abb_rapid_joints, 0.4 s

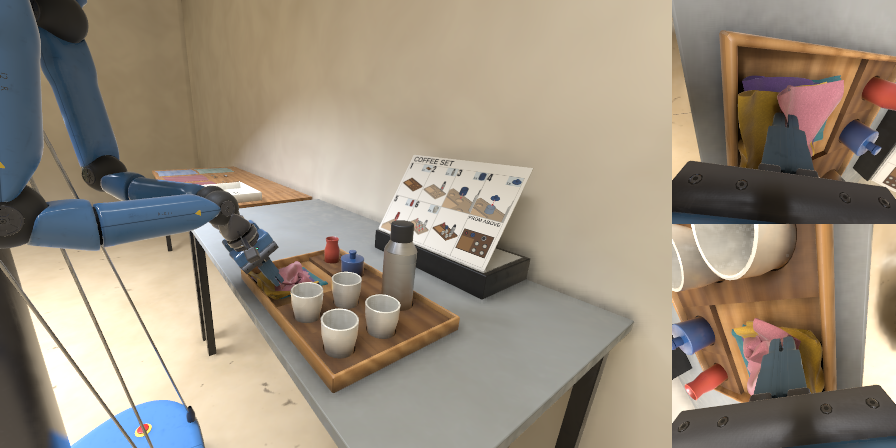R joints -11 -17 106 -10 -59 -77, 436 -177 869, 51 -5 -86, -86 -4 -51, 2. L joints -48 3 85 -22 -64 -39, 445 -75 863, 52 -8 -85, 85 -1 53, 2. Torso joints 798. Base. Camera 172 -850 1233, 52 80 -30, 84 -54 2
T_ROB_R: MoveAbsJ [-11.5,-17.0,105.8,-9.9,-59.2,-77.1], vmax, fine, tool0;
T_ROB_R: g_MoveTo 2.2;
T_ROB_L: MoveAbsJ [-47.8,2.5,85.4,-21.9,-63.7,-38.8], vmax, fine, tool0;
T_ROB_L: g_MoveTo 1.9;
Set_torso [797.6];
Set_base [0.0,0.0,0.0];

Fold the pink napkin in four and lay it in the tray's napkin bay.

T_ROB_R: MoveAbsJ [-18.7,-14.2,107.4,-19.8,-67.7,-72.1], vmax, fine, tool0;
T_ROB_R: g_MoveTo 0.8;
T_ROB_L: MoveAbsJ [-42.7,-0.6,89.9,-13.9,-58.6,-41.9], vmax, fine, tool0;
T_ROB_L: g_MoveTo 0.0;
Set_base [0.0,-0.1,0.0];
